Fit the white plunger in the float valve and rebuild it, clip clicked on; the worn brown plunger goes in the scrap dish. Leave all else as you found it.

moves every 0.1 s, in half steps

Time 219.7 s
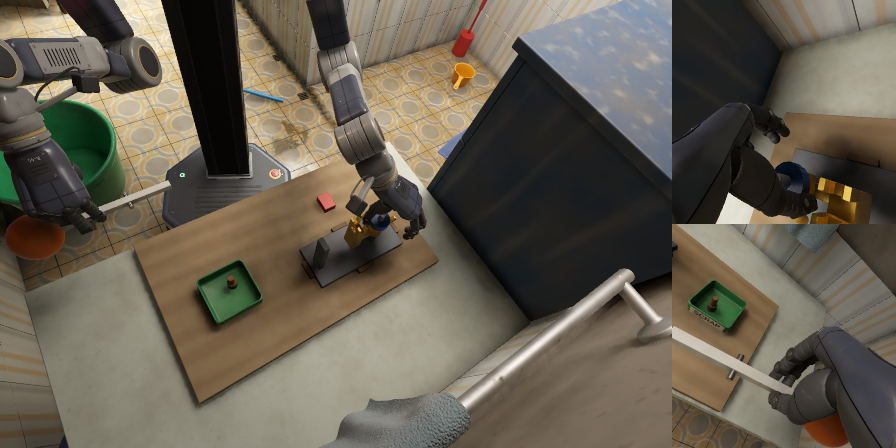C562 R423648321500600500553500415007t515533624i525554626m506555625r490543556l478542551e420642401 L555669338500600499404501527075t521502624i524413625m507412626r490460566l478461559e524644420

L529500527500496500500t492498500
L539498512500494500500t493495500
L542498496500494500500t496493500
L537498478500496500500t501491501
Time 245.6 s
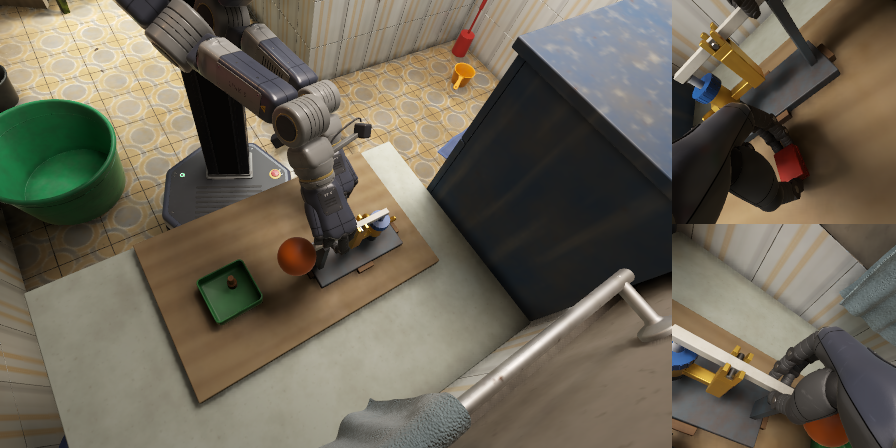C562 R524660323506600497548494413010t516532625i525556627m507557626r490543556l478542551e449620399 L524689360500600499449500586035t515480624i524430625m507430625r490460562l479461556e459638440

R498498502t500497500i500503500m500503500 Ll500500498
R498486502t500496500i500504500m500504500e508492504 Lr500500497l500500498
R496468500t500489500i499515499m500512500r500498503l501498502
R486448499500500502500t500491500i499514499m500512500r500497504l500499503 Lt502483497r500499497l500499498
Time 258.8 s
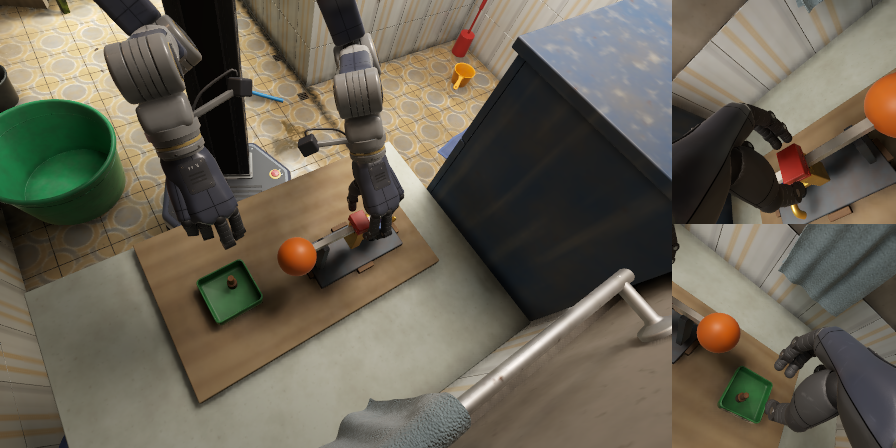C562 R476636315500600500553500415035t515522625i524572625m506571626r490540566l479539559e441628398 L536654331500600500447500585048t515485624i524422626m506422625r490460566l479461559e533640423

hold
L498500502500500500500
hold
Lt500495500i500505500m500505500
Lt500494500i500506500
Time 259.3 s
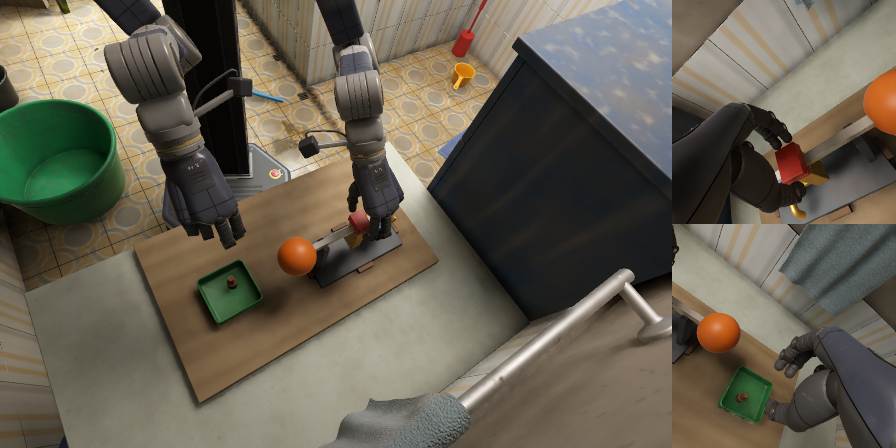C562 R476636315500600500553500415035t515522625i524572625m506571626r490540566l479539559e441628398 L537655331500600500448500585046t515484624i524423626m506423625r490460566l479461559e533640423

Lt500494500i500506500m500505500
Lt500495500i500506500m500505500
Lt500501500i500501500m500502500
Lt501493499i499504499m500504499r500500499
Lt501485497i499508498m500507498r500500497l500500497
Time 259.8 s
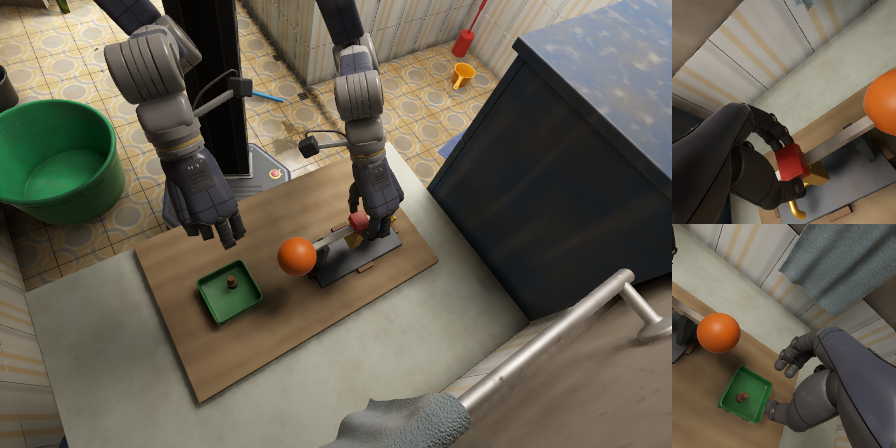C562 R476636315500600500553500415035t515522625i524572625m506571626r490540566l479539559e441628398 L537655331500600500448500585037t515480625i524429626m506428626r490460565l479461559e533640423

Lt502478495i499510498m500509497l501500497
Lt502480495i499510498r500500497
Lt502479495i499512498m500511497r500500497l501499498
Ll501500498
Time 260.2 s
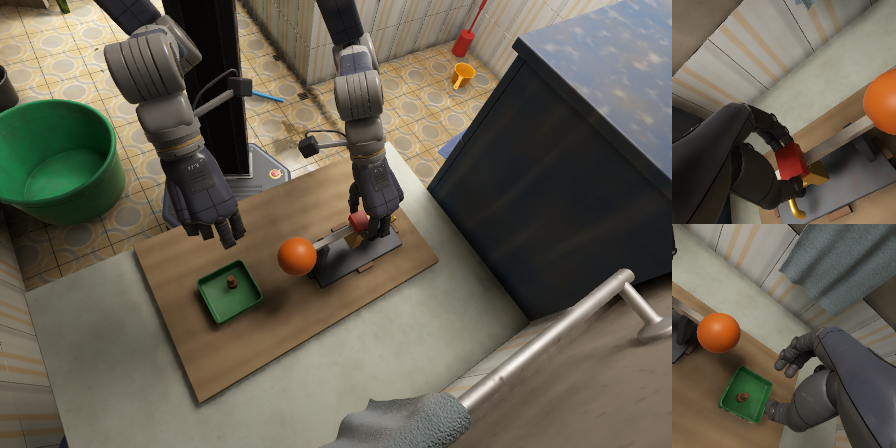C562 R476636315500600500553500415035t515522625i524572625m506571626r490540566l479539559e441628398 L537655331500600500448500585035t515479624i524429626m506428626r490460561l479460556e533640423

Lr500500497l500500498
Li498511497r500500497l500500498
hold
L498494502r500499498l500499498
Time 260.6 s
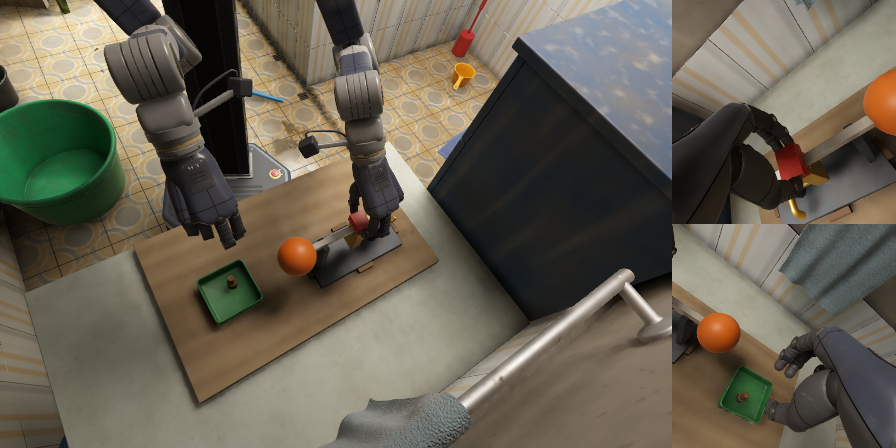C562 R476636315500600500553500415035t515522625i524572625m506571626r490540566l479539559e441628398 L537655331500600500448500585035t515479624i524430626m507429626r491460559l479460553e533640423

L498492502
hold
Lr499499499l500499499
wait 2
L498496502t501489498i500506499m500505498
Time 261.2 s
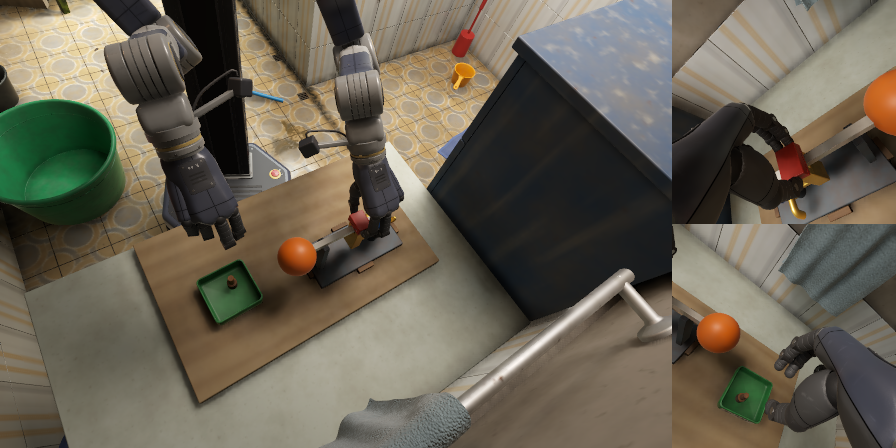C562 R476636315500600500553500415035t515522625i524572625m506571626r490540566l479539559e441628398 L537655331500600500448500585035t515479625i524430626m507429626r490459557l478459552e533640423

L498498502t500499500i500500501m500501500r501500500
L498500502t500501500i500498500m500498500l500501500
L496498502t500502500i499497500m500497500
L496488502t500503500i500496500m500496500
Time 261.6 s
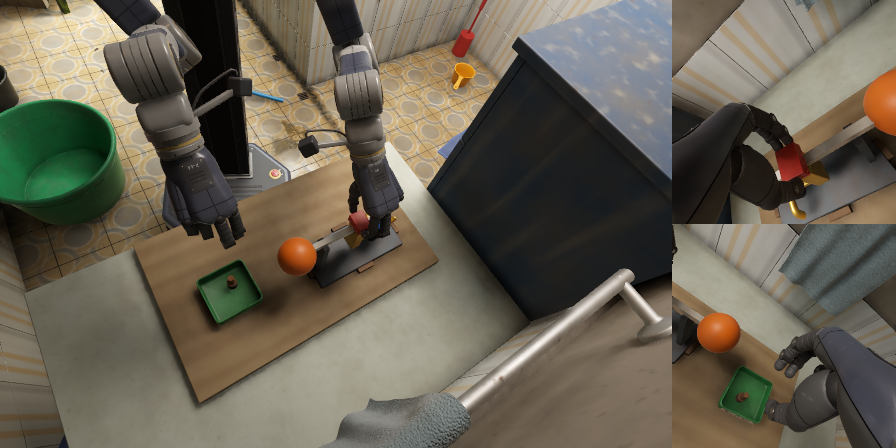C562 R476636315500600500553500415035t515522625i524572625m506571626r490540566l479539559e441628398 L536655331500600500448500585040t515481625i524427626m507426626r491459557l478459552e533640423

L498472502t500507500i500492500m500493500r499501502l500500502
L502454508t500510499i500489499m500490499e529480483
L507440518i500492499r500501506l501501505e531478487
L518442545t500504500r500500504l501501503e518488509
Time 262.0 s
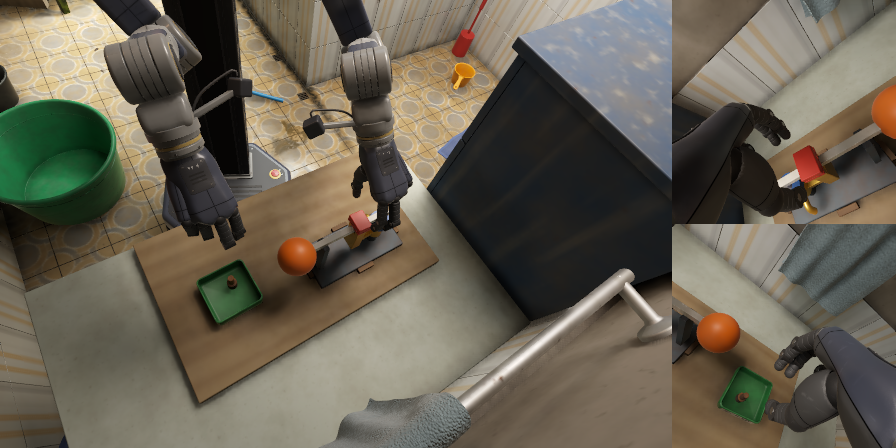C562 R476636315500600500553500415035t515522625i524572625m506571626r490540566l479539559e441628398 L538644334500600500448500585060t515491624i524416625m507416625r490460561l478460555e537637420

L529450571r500500503l500500502e507500532
L534456579r500500502l500500502e504502540
L532460575r500500502
L523470555r500500502
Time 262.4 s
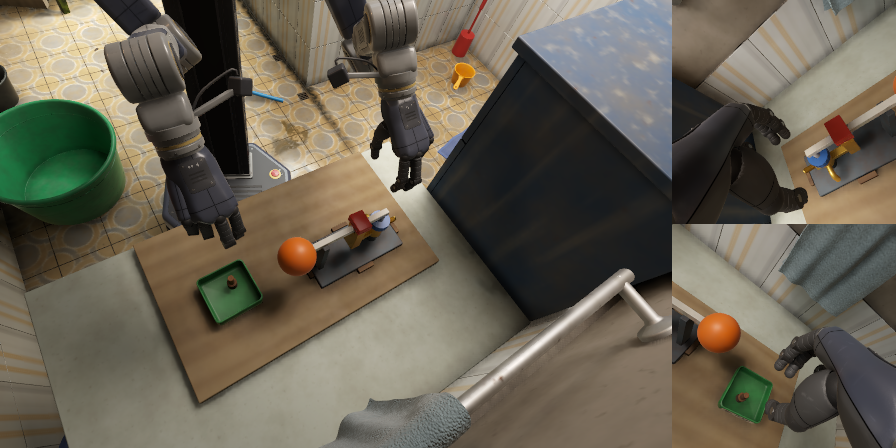C562 R476636316500600500553500415035t515522625i524572625m506571626r490540566l479539559e441628398 L545636348500600499448500585061t515491625i524416625m507415625r490460564l478460557e538637428

L514480533r500500502l500500502
L507490516
hold
hold
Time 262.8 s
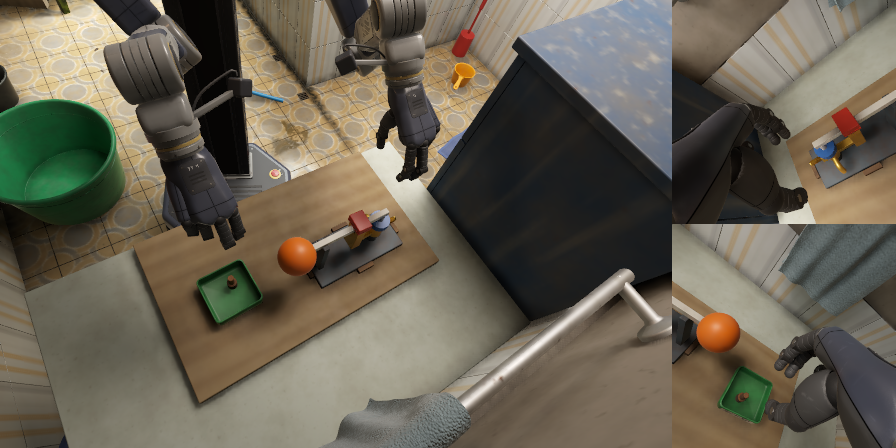C562 R476636315500600500553500415035t515522625i524572625m506571626r490540566l479539559e441628398 L547634353500600500448500585061t515491625i524416625m507415625r490460566l478460559e538637430

hold
hold
hold
hold
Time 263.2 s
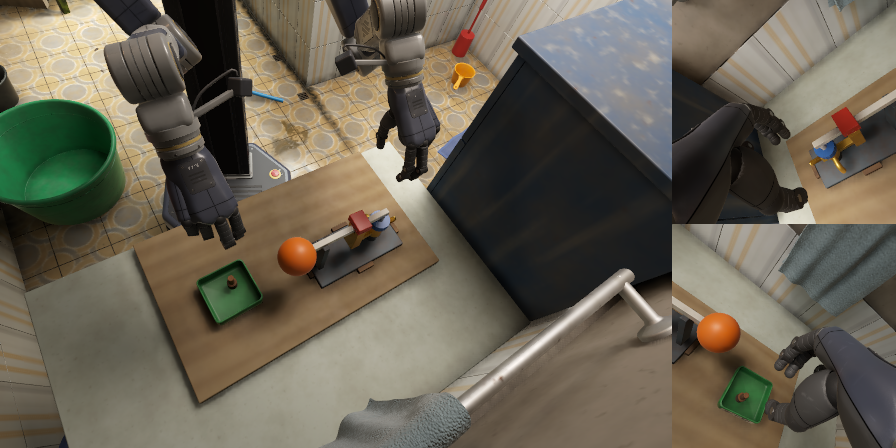C562 R476636315500600500553500415035t515522625i524572625m506571626r490540566l479539559e441628398 L547634353500600500448500585061t515491625i524416625m507415625r490460566l478460559e539637430

hold
hold
hold
hold
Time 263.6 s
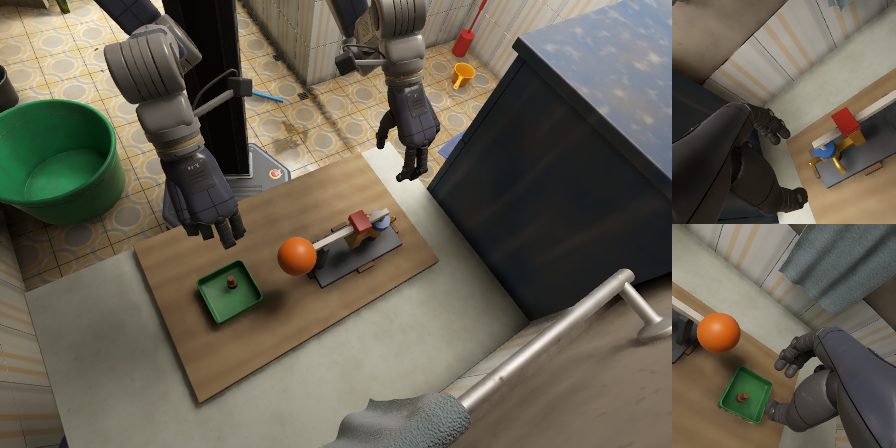C562 R476636315500600500553500415035t515522625i524572625m506571626r490540566l479539559e441628398 L547634353500600500448500585061t515491625i524416625m507415625r490460566l478460559e539637430

done
